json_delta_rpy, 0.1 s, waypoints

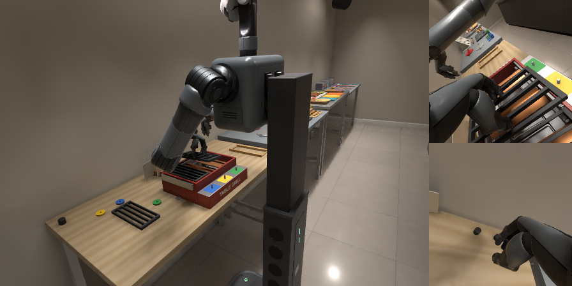R 612 -430 167, 0 0 -100, 90 -43 0, 17, tips 17 30 123, 25 64 125, 6 63 124, -13 40 66. L 402 -88 178, -2 10 -100, 2 100 10, 49, tips 17 -14 124, 27 -79 125, 6 -79 124, -14 -42 56. Base. Camera -381 810 656, 57 -75 -33, -81 -58 -6

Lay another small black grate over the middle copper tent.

{"right": {"position": {"x": -1.5, "y": 0.2, "z": 0.7}, "thumb": {"thumb_x": 0.1, "thumb_y": 0.2, "thumb_z": 0.2}, "index": {"index_x": -0.1, "index_y": 0.7, "index_z": -0.3}, "middle": {"middle_x": 0.0, "middle_y": 0.2, "middle_z": 0.1}, "ring": {"ring_x": 0.0, "ring_y": 0.0, "ring_z": 0.1}}, "left": {"position": {"x": -1.9, "y": -3.9, "z": -19.0}, "rotation": {"roll": -0.3, "pitch": -0.2, "yaw": 0.0}, "grip": 0.35, "thumb": {"thumb_x": 4.1, "thumb_y": -37.0, "thumb_z": -10.1}, "index": {"index_x": -2.0, "index_y": 18.7, "index_z": -3.3}, "middle": {"middle_x": 0.0, "middle_y": 17.7, "middle_z": -4.3}, "ring": {"ring_x": 0.1, "ring_y": 0.0, "ring_z": -0.1}}, "base": {"forward": 0.1, "left": 0.0, "turn_left": 0.0}}
